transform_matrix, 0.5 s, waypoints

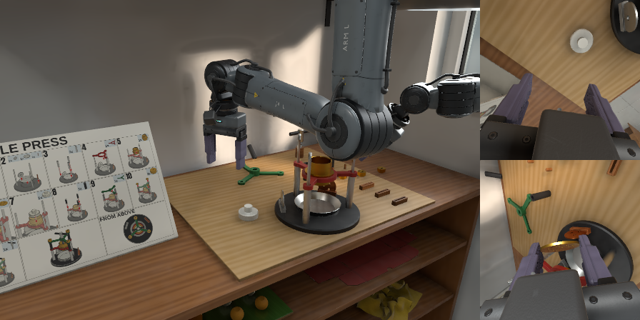R 265 -62 168, 61 24 -75, -67 -34 -66, 52. L 351 311 178, 0 0 -100, -87 -50 0, 74. Base. Camera -401 715 505, 80 -48 -36, -51 -86 -1
right matrix: 0.416 -0.673 0.611 0.265 -0.908 -0.342 0.242 -0.062 0.046 -0.656 -0.753 0.168; gripper: 0.052
left matrix: 0.498 -0.867 0.001 0.351 -0.867 -0.498 -0.003 0.311 0.003 0.000 -1.000 0.178; gripper: 0.074
base: 0.000 0.000 0.000

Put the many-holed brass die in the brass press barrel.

right matrix: -0.215 -0.812 0.543 0.281 -0.757 0.490 0.433 0.037 -0.617 -0.318 -0.720 0.218; gripper: 0.042
